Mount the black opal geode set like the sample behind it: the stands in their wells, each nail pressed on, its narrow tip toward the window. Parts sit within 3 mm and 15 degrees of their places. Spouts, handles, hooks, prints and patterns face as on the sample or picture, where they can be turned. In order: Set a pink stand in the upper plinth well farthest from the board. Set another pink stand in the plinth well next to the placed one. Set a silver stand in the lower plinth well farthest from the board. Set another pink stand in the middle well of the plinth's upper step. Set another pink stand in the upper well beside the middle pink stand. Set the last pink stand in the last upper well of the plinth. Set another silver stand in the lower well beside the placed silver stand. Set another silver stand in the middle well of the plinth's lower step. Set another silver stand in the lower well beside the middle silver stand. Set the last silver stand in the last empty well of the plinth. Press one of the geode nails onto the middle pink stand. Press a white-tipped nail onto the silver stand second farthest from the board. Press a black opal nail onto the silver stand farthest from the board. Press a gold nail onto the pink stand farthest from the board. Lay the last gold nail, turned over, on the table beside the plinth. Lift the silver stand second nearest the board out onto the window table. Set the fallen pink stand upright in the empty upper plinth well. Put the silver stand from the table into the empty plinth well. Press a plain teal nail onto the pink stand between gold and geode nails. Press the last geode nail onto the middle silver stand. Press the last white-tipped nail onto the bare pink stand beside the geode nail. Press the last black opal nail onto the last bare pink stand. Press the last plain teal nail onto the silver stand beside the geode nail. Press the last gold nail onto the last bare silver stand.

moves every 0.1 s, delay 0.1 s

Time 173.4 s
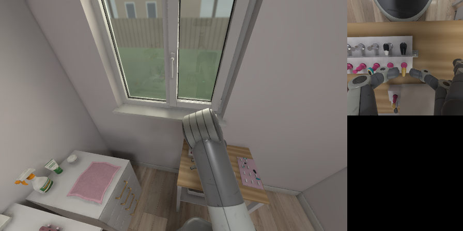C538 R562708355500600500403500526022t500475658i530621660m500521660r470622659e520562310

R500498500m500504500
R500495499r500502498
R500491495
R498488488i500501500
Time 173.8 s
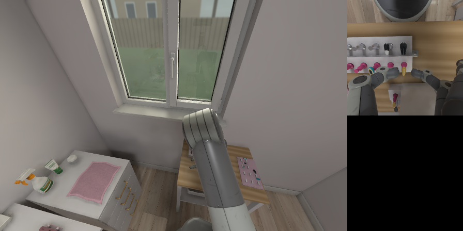C538 R562705353500600501403500526027t500474658i530624657m500524660r470625657e520560308

R496488474e498483482
R498490463500503500500e499481479
R509493469500509499500
R523496484500514498500
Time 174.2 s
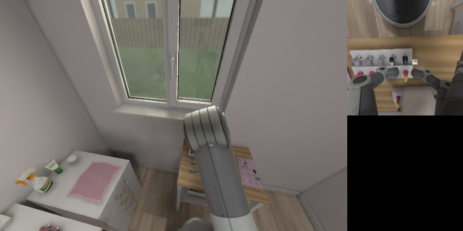C538 R564701341501600501406501534028t500474658i530625657m500525660r470625656e520553301

R537498500500520497500
R545500509501524496500e501516519
R549500512501525495500e500522523
R549500513500525495500e501524525
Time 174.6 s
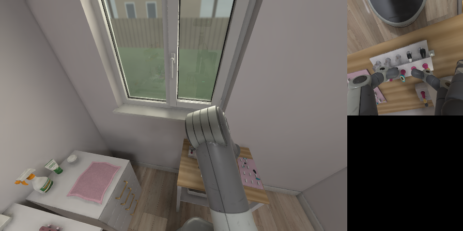C538 R584701344508600501424505565028t500474658i530625657m500525660r470625657e521558308

R549500513500525495500e503527526
R549500514500525495500e504530526
R549500514499525495500e507533527
R549500514499525495500e511534527
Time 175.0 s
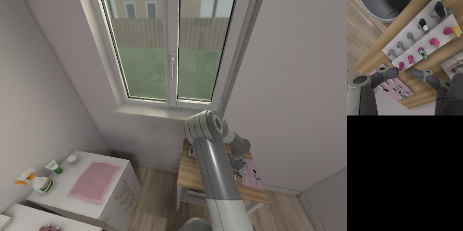C538 R603701350513599496451510587028t500474658i530625657m500525660r470625657e524572319

R549500514499525495500e515536526
R549500513499525496500e519538524
R548501513498525496500
R547504513498524496500
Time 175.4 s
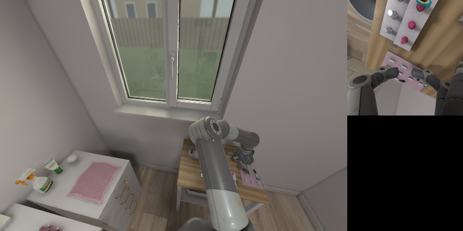C538 R625701355516598487489515598028t500474658i530625657m500525660r470625657e533588330

R540512509498519497500
R530520504499513498500
R517518500500507498500
R506511499
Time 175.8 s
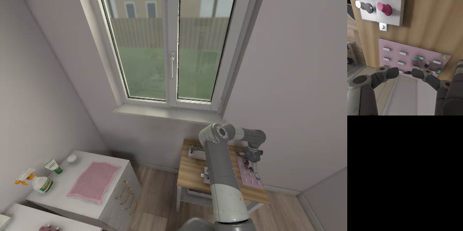C538 R638708358515597481511518598028t500474658i530625657m500525660r470625657e544601335

R500504499
hold
hold
R500500500
hold
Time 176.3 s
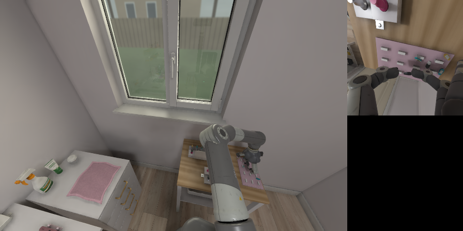C538 R638709357516597481511517598028t500474658i530625657m500525660r470625657e544601336

hold
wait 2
R500507498
R499514497e500510503
R500515498e500512503
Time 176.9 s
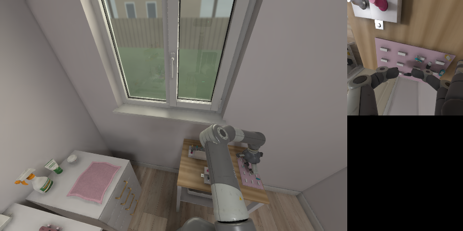C538 R638713357516597481511517598028t500474658i530625657m500525660r470625657e544604336

R500511500
R503506498
R506502496
R508500496
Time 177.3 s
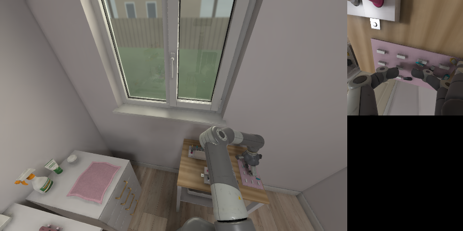C538 R640715356516597481511517598028t500474658i530625657m500525660r470625657e545606337

R507500496
R505500497
hold
hold
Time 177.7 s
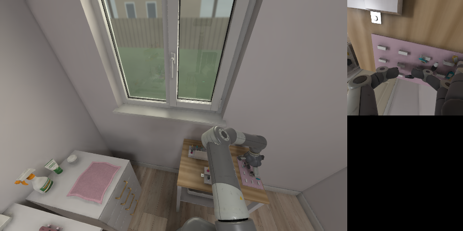C538 R642715355516597481511517598028t500474658i530625657m500525660r470625657e547605337

hold
R499495500t500501500i500499501m500498499r500499501
R499491500t500503499i500496503m500495498r500495504
R499487502500503501500t500504499i500493506m500494498r500493506
R498485505500507501500i500493506m500495498r500492506
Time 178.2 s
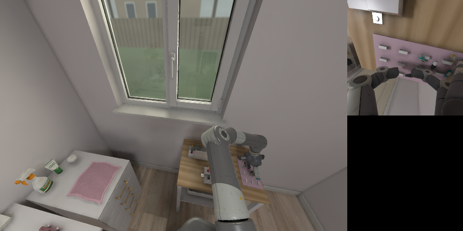C538 R641712355515597481513517598022t500475657i530621660m500521659r470621660e547603336

R498487509501519501500t500500501i500503498m500500501r500503498e503505501
R497491512502531501500t500499501i500505495m500503502r500506495e509514503
R498496513503539501500e515516503
R498499513504542501500e516515502
